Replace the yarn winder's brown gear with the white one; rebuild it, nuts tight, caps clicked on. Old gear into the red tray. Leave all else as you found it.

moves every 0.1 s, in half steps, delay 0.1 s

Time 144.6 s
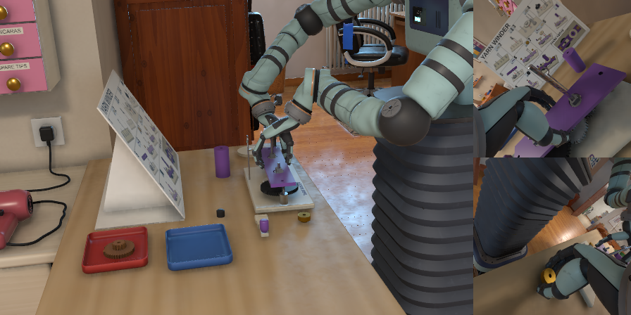C519 R524629612500600500548500412024t513519605i520556606m505556606e554546674 L518615560500600499600500509048t512490604i520430605m505429605e574573495

Rt500501499i500499499m500499499
Rt500507498i500497499m500496498
Rt501512496i499494498m500492497
Rm500493497
Rt501513496i499494498m500492497
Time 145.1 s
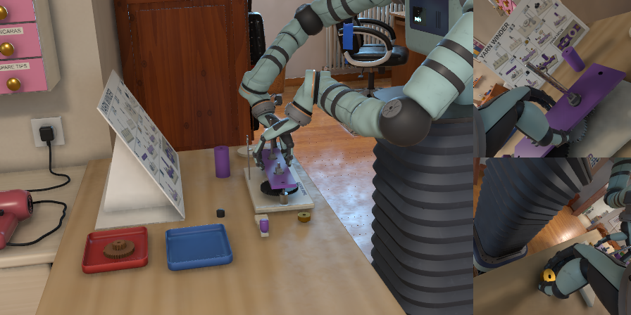C519 R524629612500600500548500412019t513522604i520552605m505554605e554546674 L518615560500600499600500509048t512490604i520430605m505429605e574574495

Rt501512497i499494498
hold
hold
L502502499
L502510499
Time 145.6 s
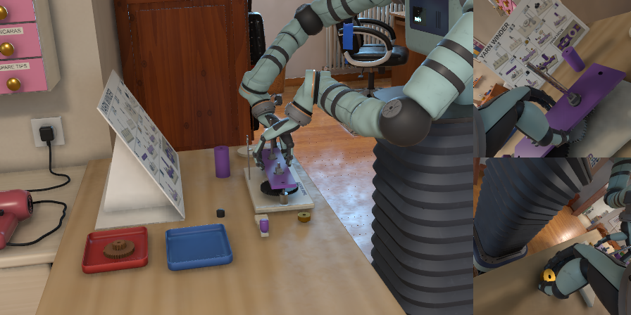C519 R524629612500600500548500412018t513522604i520552605m505554605e554546674 L518615560500600499600500509048t512490604i520430605m505429605e574574495

L502512499
L501512497
L503512497
L504510498
L502504499
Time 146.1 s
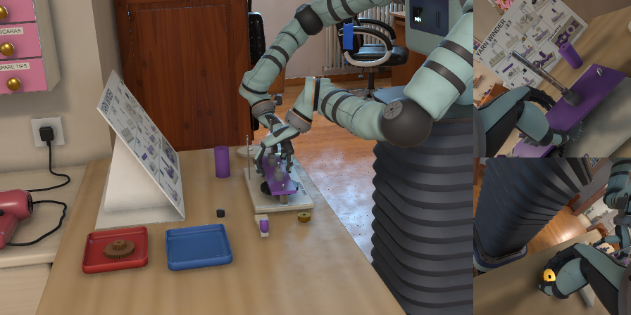C519 R524629612500600500548500412018t513522604i520552605m505554605e554546674 L518620560500600499600500509048t513490605i520430605m505429605e575574495

hold
hold
R501490497 Lt501485498i500508499m500506499
R501484497e494488501 Lt501500500i500501500m500501500
R502478499500498500500e495484502 Lt500501500i500499500m500499500
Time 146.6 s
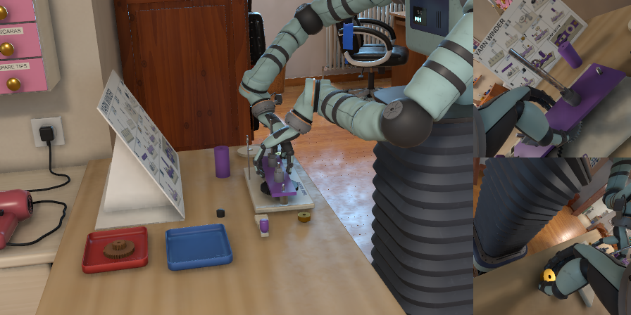C519 R524628612500600500548500412018t513522604i520552605m505554605e554545674 L518620560500600499600500509049t512491604i520430605m505429605e575574495

R501474497500494500500e494486501 Lt500501500i500498500m500498500
R499470494500490500500 Lt500501500i500498500m500498500
R499470489500486500500 L504494498t500502500i500497500m500497500e494494496
R499470483500484500500 L504474498t500510500i500492500m500492500
R496470478500480500500 L502452495500502500500t500508500i500492500m500492500
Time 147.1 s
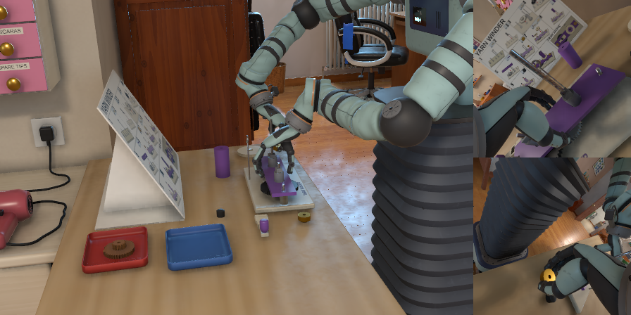C519 R523621611500600500555500417018t513522604i520552605m505554605e552541674 L519619560500600499600500509055t512494604i520426605m506426605e575574495

R493470470500478500500 L504440485i500496500m500495500
R491470462500476500500 L509436472500504500500t500501500m500500499
R490472458500474500500 L515448451500506500500m500501500e506486451
R489474457500476500500 L520468429500504500500t500499500i500501500m500501500e518484430
R492478458500478500500 L526492407500504500500e536482411
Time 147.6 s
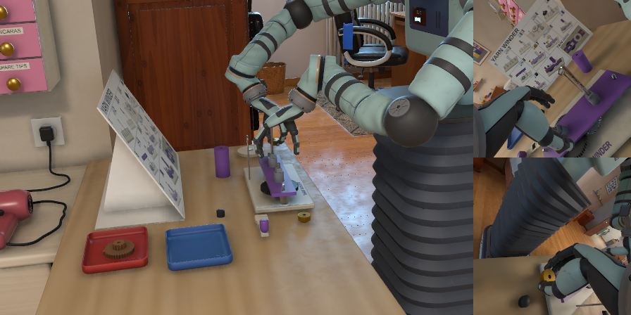C519 R521614602500600499573500431018t513522604i520552605m505554605e545539666 L521605552500600499600500505068t512501605i520421605m506421605e575572488

R493482461500478500500 L530510392500506500500
R493486466501480502500 L531530391502508499500
R492488468501482502500 L530544398502508499500
R494490472500484500500 L525550416500506500500
R495492476500488500500 L519550436500504500500
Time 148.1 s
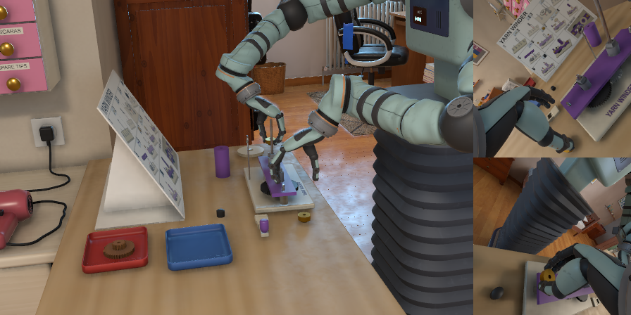C519 R518610592500600500584500446018t513522604i520552605m505554605e539539655 L528612524499600500600501499066t512500605i520421605m506421605e590566462

R496496482501490502500 L512544459500504500500
R496498486501490502500 L506534480e509496491
R498500490500492500500 L503518492
R499502494
R501504497498498501500
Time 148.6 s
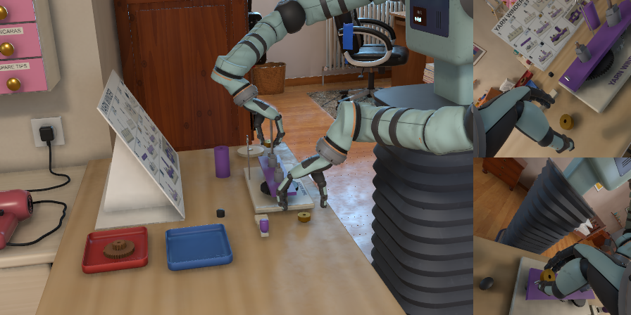C519 R516610587500600500589500454018t513522604i520552605m505554605e537540647 L530622516499600501600501497066t512500605i520421605m506421605e597564456

R502506499
hold
R503498501
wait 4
R502498504
L502496504
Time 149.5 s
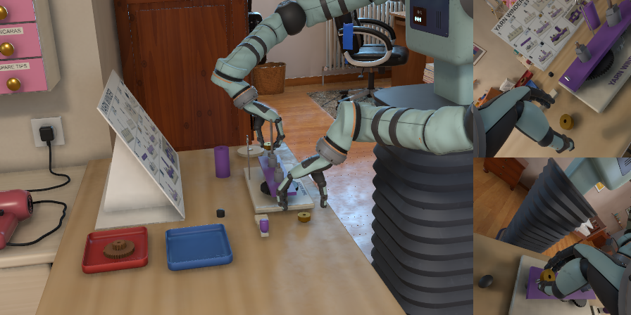C519 R516612587500600499589500455018t513522604i520552605m505554605e537541646 L530622516499600501600501497066t512500605i520421605m506421605e597564456

hold
hold
hold
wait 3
R503502503 L503512501499500498500t500495500i500506500m500506500
R503506503 L503528501t500489500i500511500m500511500
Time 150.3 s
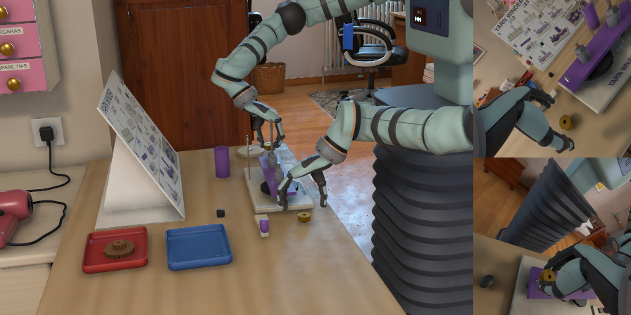C519 R516612587500600499589500455018t513522604i520552605m505554605e537541646 L530622517500600501600500497066t512500605i520421605m506421605e597564456

R501508502 L503530501t500489500i500512500m500512500
R501508502t500513497i500495499m500492497 L503524501t500489500i500512500m500512500
L503512501t500490500i500512500m500512500
Lt500490500i500512500m500512500
R503498501 Lt500490500i500513500m500512500
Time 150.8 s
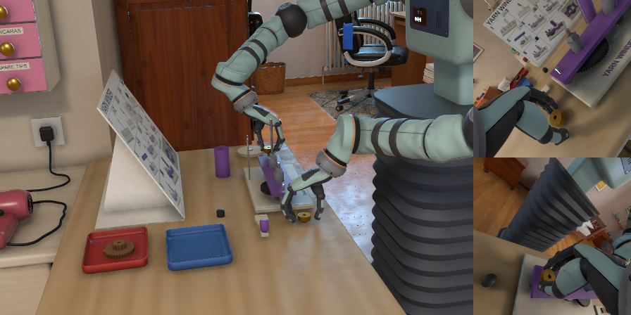C519 R516614587500600499589500455018t513522605i521552605m506554605e538542646 L530629517500600500600500497034t513485605i520439606m505439605e598567458

Lt500490500i500506500m500505500
Lt500490500i500506500m500506500
Lt501497499i499502499m500502499
Lt501491497i499506498m500506497
Lt502485494i498509496m499509495
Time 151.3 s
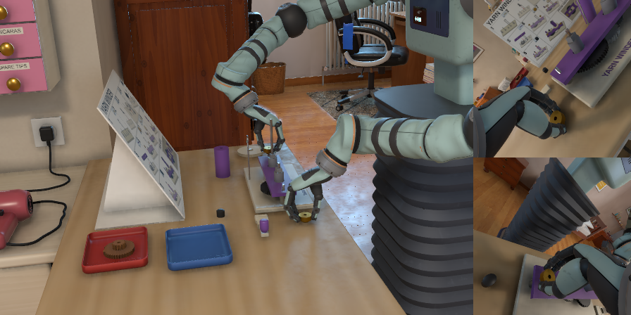C519 R516615587500600499589500455018t513522605i521552605m506554605e538542646 L530629517500600500600500497021t512479605i520447606m506446606e598567458

Lt502483494m499508496
Lt502481494i498510497m499509497
hold
Lt501482495
hold
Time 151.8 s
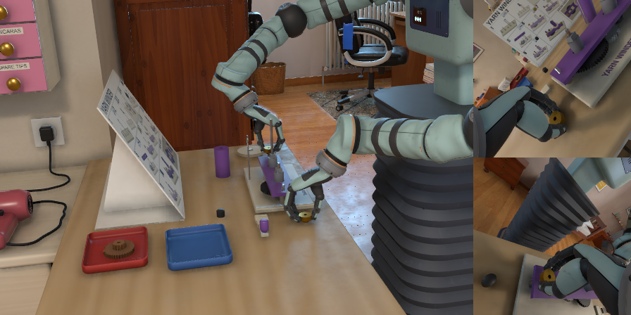C519 R516615587500600499589500455018t513522605i521552605m506554605e538542646 L530629517500600500600500497018t513478604i520448605m505447605e598567458

hold
R503502501
R503506501t502513497
R503506501
R501506502
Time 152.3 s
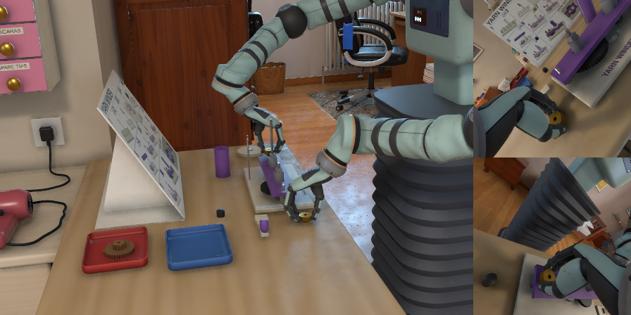C519 R516616587500600499589500455018t513522605i521552605m506554605e538543646 L530629517500600500600500497018t513479604i520448605m505447605e598567458

hold
R503498501
Rt502515496m499491497
Rt502513497m499492497
L503494501
L501476502498496501500
L498456505498486501500
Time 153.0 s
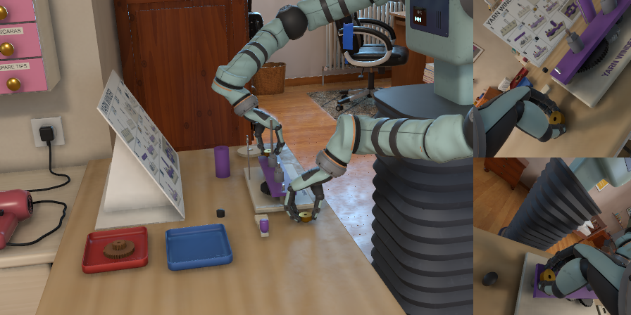C519 R516617587500600499589500455018t513522605i521551605m505554605e538544645 L530628517500600500600500497018t513479604i520448605m505447605e598567458

L489438520500468500500
L482428537500454500500e464534556
L473434552500448500500e452544583
L468446561498450501500
L470466555498458501500
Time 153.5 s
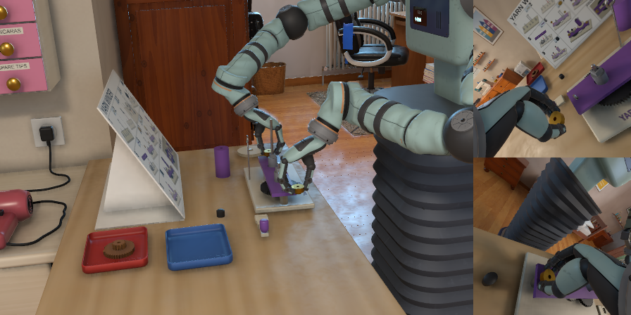C519 R516617587500600500589500455018t513522605i521551605m505553605e538544645 L526613524500600501596500529018t512479604i520448605m505447605e592573469

L476486544498468501500
Rt502515495i498495498m500491496 L487504528498478501500
Rt502517495i498494498m500490496 L496514515498486501500t500482495i499509497
Rt502518494i498493498 L500510504
Rt502515495i499494498m500491496 L503502501
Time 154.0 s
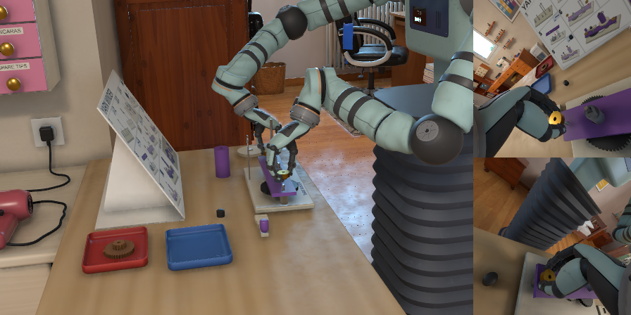C519 R516617587500600499589500455018t513522604i520551605m505554605e538544645 L521611534500600500584500554018t512479604i520448605m505447605e587581488

Rt502513497i499496499m500492497 L503498501
hold
hold
Rt502514496
Rt502516495i499494498m499491496
Rt502518495i499493498m499490496
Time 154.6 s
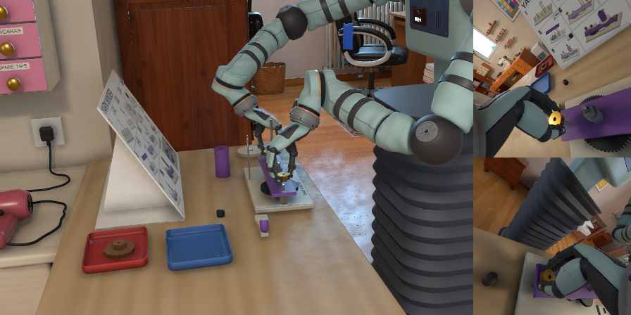C519 R516617587500600499589500455018t513522605i520552605m506554605e538544645 L521612534500600499584500554018t511479604i520449605m505447605e587581489

hold
Rt501513497i499496499m500492497
hold
Lt503482495m500510496
hold
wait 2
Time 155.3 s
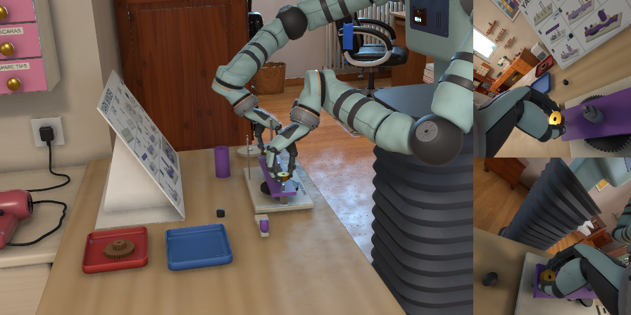C519 R516617587500600499589500455018t513522605i520552605m505554605e538544645 L521612534500600499584500554018t512479604i520449605m505447605e587581489

L501502497
L498508496
L499508498
L502508499e495494494
hold
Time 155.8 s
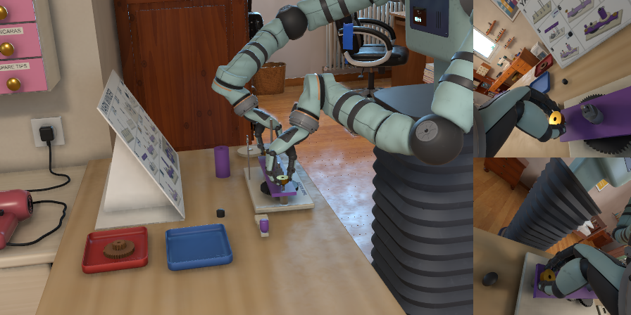C519 R516617587500600499589500455018t513522605i520552605m505554605e538544645 L520614533500600499584500554018t512479604i520449605m505447605e586581488

hold
hold
L503502501
L503506501
L502508499
L500506500
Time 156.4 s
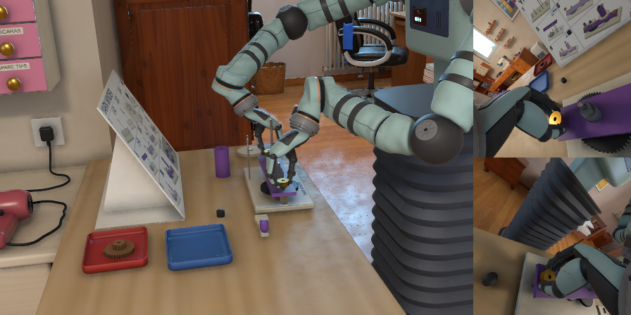C519 R516617587500600499589500455018t513522605i520552605m505554605e538544645 L520616533500600499584500554018t512479604i520449605m505447605e586580487

hold
L503498501
hold
hold
R503498501500516500500 L503498501502514499500
R503498501500536500500e502494523 L503498501502534499500
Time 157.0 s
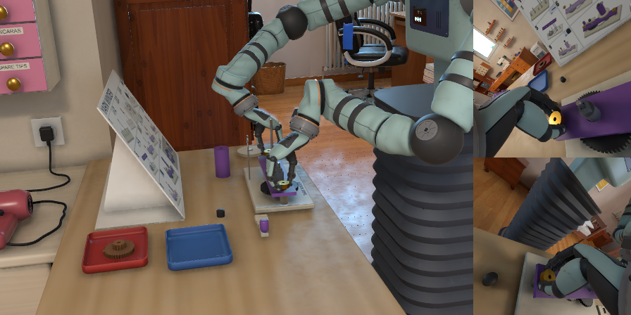C519 R516617587500600499589500455018t513522605i520552605m505554605e538544645 L520617533500600499584500554018t512479604i520449605m505447605e586580487

R501498502500562500500t501514496m499491496 L503498501500564500500
R501498502500588500500t502516495i500494498 L503498501500588500500e480428408
R501498502500600500500t502517495i499493498m499489496 L502498499500598500500
R502498504500600500500t502518494m500489495 L502498499502598499500
R500498504500588500500t502517495 L502498499502588499500
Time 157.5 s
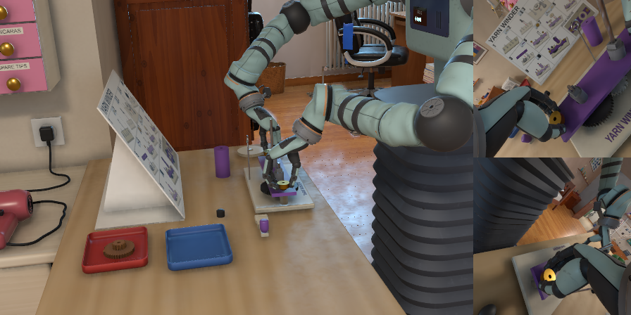C519 R516617587500600501543501410017t513523604i520552605m505554606e542541660 L520617533500600499600500492018t513479604i520449605m505447605e582566468

R500500504501576502500i499492497m500488495e499456522 L502498499502576499500
R500500504501570502500 L504498498502570499500
R503498503498566501500e510496517 L503498497502566499500
R505498502497562499500e540558534 L502498499502564499500e453424502
R504498505498564501500e552586531 L502498499500564500500
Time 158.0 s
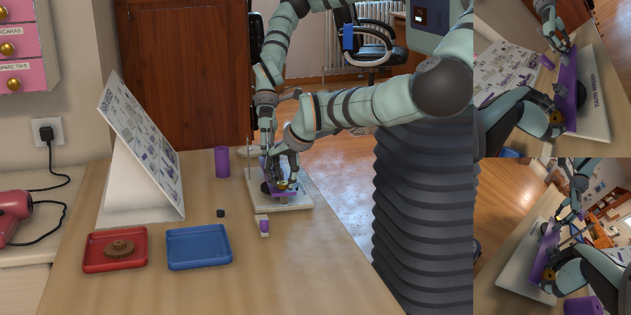C519 R516617587500600501472501404017t514524604i521553605m505555606e544534667 L521617533500600500569500427018t514478604i521448605m505447605e576548460

R502498505501572502500 L500498496497568499500e469474519
R502498504501578502500 L500498496499576498500
R502498504501586502500t501514495i497490497m499486494 L501498497502584499500t498483495i498511497
R502498504501594502500 L501498497502592499500
R502498504501600502500 L502498499500600500500
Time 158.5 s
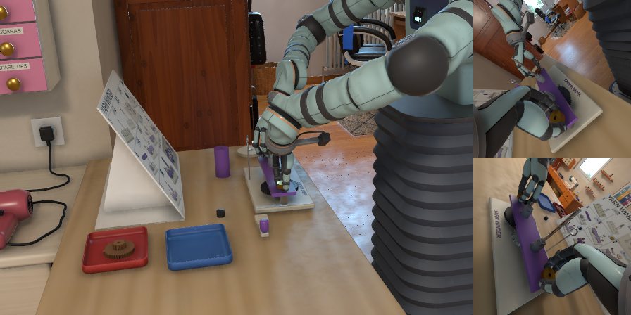C519 R516617587501600500417501444017t514525604i521554606m505556606e556555670 L521617533500600500506500400018t515477604i521447606m505447606e569543465

R500498504503602501500 L500498500500602500500
R502498504503594503500 L500496500500594500500
R504496505503578503500e530564422 L500496500498576501500
R504496505503554501500t497516495i499490497m501489495 L500498500498554501500
R503496503503526501500 L500496500498526501500t498485495i497512496m500512495
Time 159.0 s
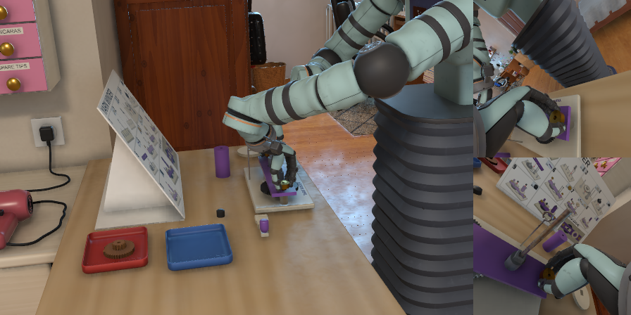C519 R516617587500600499404501528017t516524604i520554606m504554605e564576651 L521617533500600501428501431018t514477604i521447606m505446606e559547483

hold
hold
R503496501500500500500t496516495 L503496501500500500500
hold
R503496501
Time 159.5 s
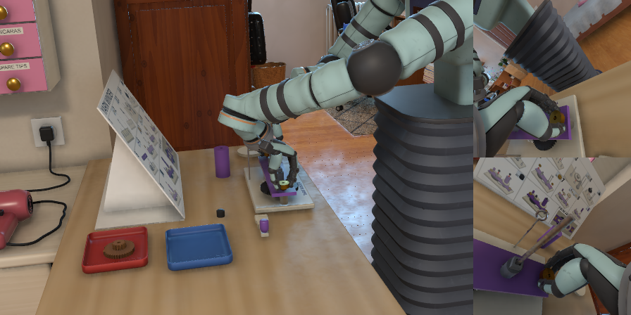C519 R516617587500600500408500539017t516523604i521553606m506554605e566579647 L521617533500600501421501439018t513477604i520447606m506446606e558547486

hold
R503496501 L503496501
hold
hold
hold
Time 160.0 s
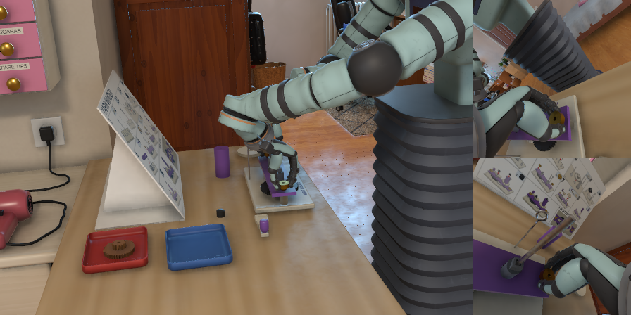C519 R516617587500600500408500539018t515523604i521552605m506554605e566579647 L521617533500600501421501439018t512478604i520448606m506446606e558547485

hold
R503496503500496500500t498508498i499496499m499494498 L500496500498498501500t500491498i499505498m499506498
R504496505502492499500t501500500i500499500m500499500 L497496499498494501500t501500500i500501500m500501500
R504498505502488499500t500499500i500501500m500501500 L497496499498488501500t500501500i500499500m500499500
R503498503500480500500t499498500i500501500m500502500 L500498500500480500500t500502500i500499500m500499500
R503498501500456500500t498498500i500502500m500502500 L500498500500458500500t500503500i499499499m500499499
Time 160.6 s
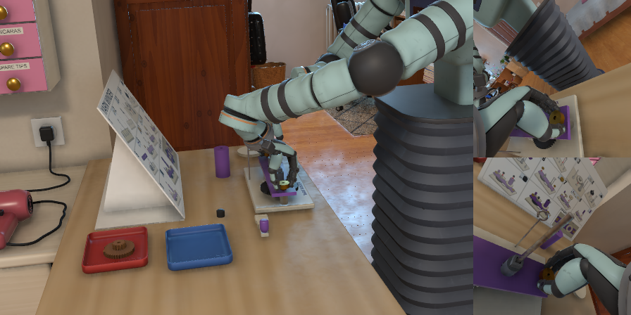C519 R516617587500600500406500534020t516522605i521554606m506555606e565578649 L521617533500600500424500435021t512478604i521446606m506444606e558547485

R503498501500432500500t499497500i500502500m500503500 L500498500500432500500t500503500i499498499m500498499
R503498501500412500500t498495500i499507499m500505500e463420578 L502498499500412500500t500505500i499492499m500494499
R503496501499398498500t498496500i499507499 L502496499500398500500t500502500e543490425
R503496501499394498500t498499500i498505499 L502496499500394500500
R503496501499394498500i499501500 L504498498500396500500i500499500m499500500
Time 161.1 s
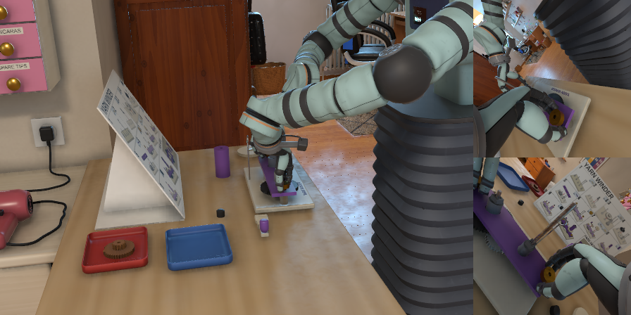C519 R516617587500600501405500468031t514517605i521561605m506560606e558561666 L520617533500600499481499402032t512483604i520439605m506439605e566546469

R501494502499402498500 L504496500501404502500i500501500
R501494502497412497500 L506494504503414501500i500502500e526504475
R501496502497420497500i500499500e441400472 L507496506504422500500m500501500e550562484
R495494502500428500500e450426463 L503496501503426501500e553580496
R494494501501432502500e483490477 L499496498501428502500
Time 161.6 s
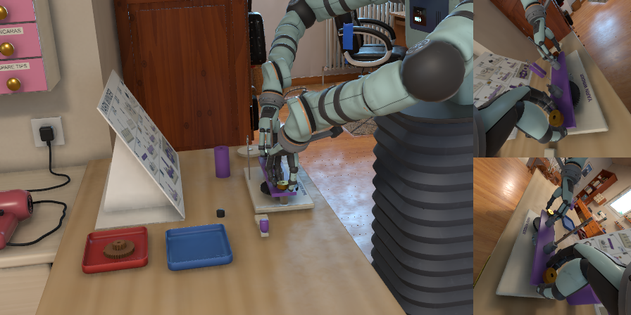C519 R517617587501600501466501406031t513517605i520562605m506561606e546537669 L521617533502600500563499422032t512483604i520439605m505439605e575546460

R499496498499426498500 L500498500499424503500
R503494501498410496500 L502496504499410503500
R503494501499398498500 L501496502499396503500
R502496499499394498500 L500496500496392502500
R501498497499400498500 L502496499496398502500
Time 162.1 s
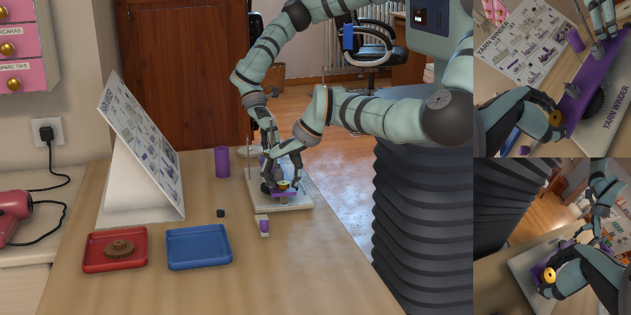C519 R516617588500600501543501410031t513518605i520561605m506561606e543542660 L521617533501600501600499492031t512483604i520439605m505439605e584567467

R501496497500416500500 L502496499496416502500e512562593
R502496499503440501500 L504498500496440502500
R503496501503472501500 L504498500498470501500
R503498501503492501500 L504498500498490501500
hold
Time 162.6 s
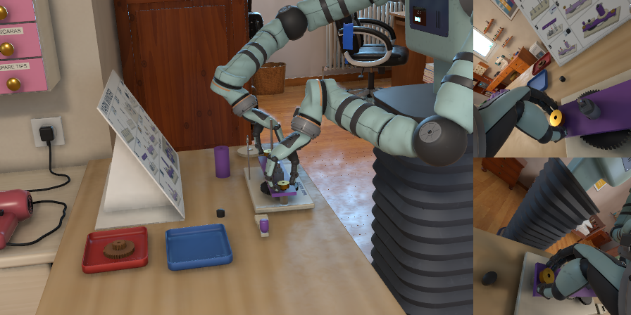C519 R516616587501600499589499454031t513518605i520561605m506561606e538544645 L521617533500600501584499554031t512483604i520439605m505439605e588581487

hold
hold
R502496499500502500500t500505500i500496500m500495500 L500496500500502500500t500496500i500504500m500505500
R503496501500506500500i500495500m500494500 L500496500500504500500t500490500i500509500
R503498501500506500500t500505500m500494500 L502496499500506500500t500493500i500507500m500505500
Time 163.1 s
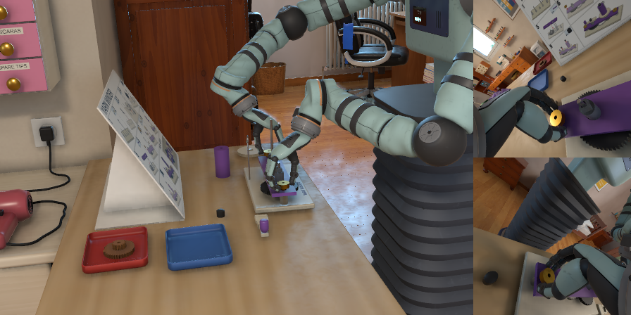C519 R516617587500600500589500454027t513519605i520560605m506559606e538544644 L521617533500600500584500554028t512481604i520441605m505441605e588581488

R503498501500506500500t500505500i500495500m500494499 L503496501500506500500m500505500
R502498499500508500500t500499500i500495500m500499499 L503498501500508500500t501498499i500501499m500501499
R502498499501514502500t500501500i500497500m500498499 L502498499500514500500t501491497i499505498m500504498
R503496501501534502500t500507498i500498499m499495498e504494529 L502498499500534500500t501485496i499508498m500506497
R503498501500558500500t501515496i499496498m499492497 L503498501500560500500t500488497i499507499m500505499e482450427
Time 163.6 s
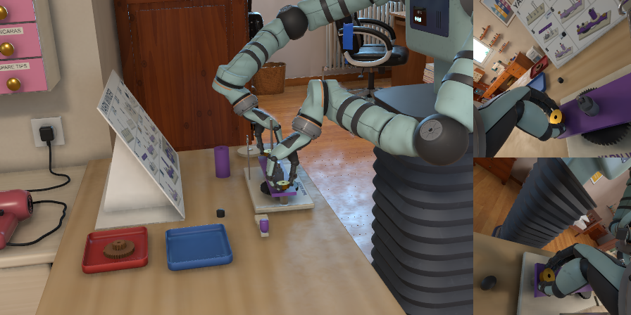C519 R516617587500600501583500444022t513521605i520554606m506556606e538544646 L521617533500600500590500544020t513477604i520444605m505445605e587580485

R501498502500584500500t502519494i499494497m499490496 L501496502500584500500t501487496i499508498m500505498
R500498500498600501500i499494498 L502498499502600499500t502486496i499509498m500506498
R501498502499608503500i499493498m500489496e525476568 L503498501502608499500t502484495i499509497m500507497
R501498502499606503500 L503498501502606499500
R501498502498592501500 L503498501504592498500
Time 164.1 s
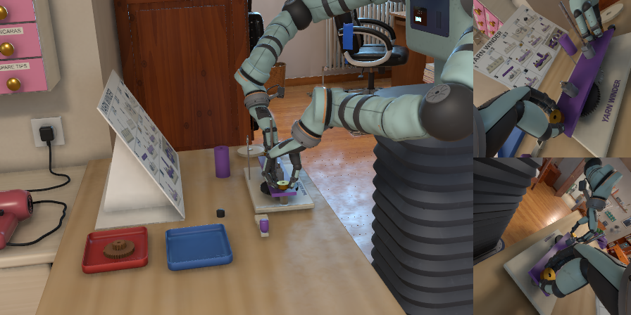C519 R516617587499600502511502401018t514524604i520555605m506556605e544540663 L521617533500600499592499460019t511476604i520445605m506445605e582561464

R503498503496574500500t500516495e512494521 L503498501502576499500t504485495
R504498500496566500500e538554531 L503496501502570499500e450422501
R504498500498572501500 L503496501501572497500
R503498501501580502500 L502498499499576498500t504489497i499507498m499505498e468478521
R501498502501588502500 L503496501500584500500t503488497m499506498
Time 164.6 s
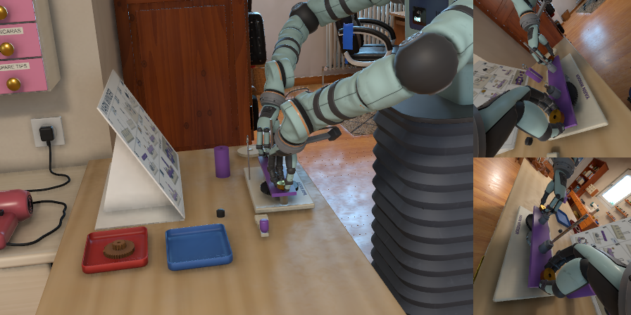C519 R516617587501600500442501419018t513524604i520554605m506556605e550544671 L521617533500600499541499409018t512476604i520444605m506445604e571541461

R501498502501598502500 L504496500502596499500t502486496i498509498
R501498502502606504500 L504498500502606499500t501485495i498510497m500506498
R501498502502608504500 L503498503500608500500m500507498
R501498502501602502500 L503496503500602500500t503486496
R503498503503586501500 L503496501500586500500
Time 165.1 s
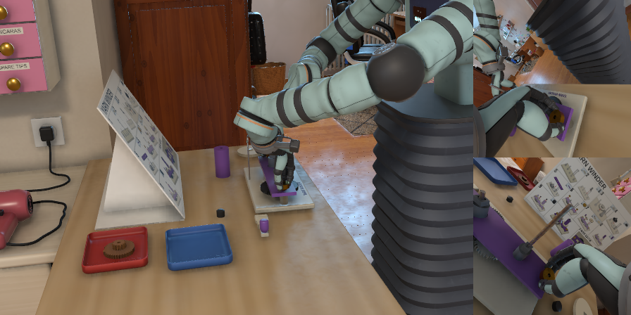C519 R516617587500600499400500501018t514523604i520554605m506555605e561568661 L521617533500600500450500414019t512476604i520444605m505445605e563547474

R503498503503564501500t499517494m499491497 L503496501498564501500
R503498501503532501500 L504496500496532502500t502485496m500505498
Lt501490498i500507499m501503499
Lt501488497m501504499
Lt502486496i499508498m500505498
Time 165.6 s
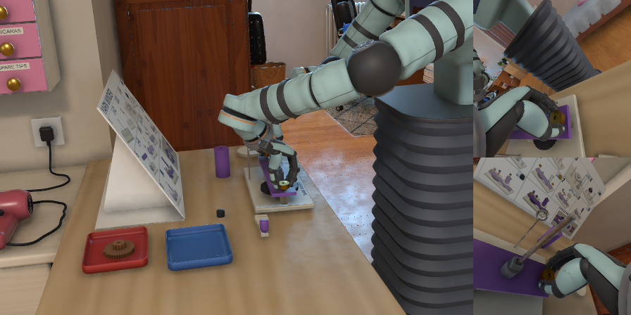C519 R516617587500600500408500539018t514523604i520554605m506555605e568580647 L521617533500600500421500439019t512477604i520445605m505446605e558547486

R503496501500500500500 L504498498499500498500t502484495
Lt503483495i498510497m500507497
Lm500507498
Li499510497
Rt499513497i499495499m499493498 Lt502487496i499507498m500505498
R503498503500496500500t500504499i500498500m500498499 L502496499498496501500t501496499i500502499m500502499
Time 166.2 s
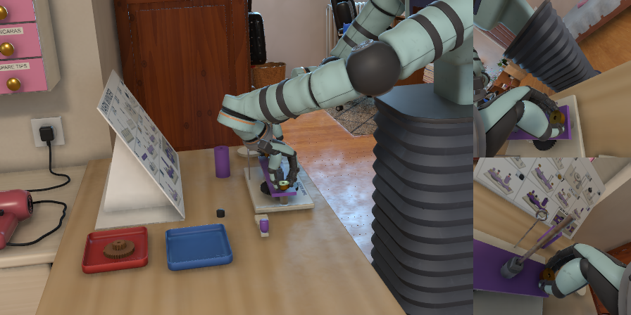C519 R516617587500600500408500539018t514523604i520554605m506555606e568580646 L521617533501600500420501440019t512477604i520445605m505446605e558547486

R503498503500492500500t500499500i500501500m500501500 L502496499498492501500t500501500i500499500m500499500
R503498503502486499500t500499500i500501500 L504498498501486502500t500501500i500499500m500499500
R503498501502478499500t499498500i500502500m500502500 L503498501501478502500t500502500i500498500m500498500
R503498501500456500500t499498500i500502500m500503500 L503498501498456501500t500502500i500498500m500498500
R503498501500430500500t499496500i500504500m500504500 L504498498500432500500t501504500i500496500m500496500
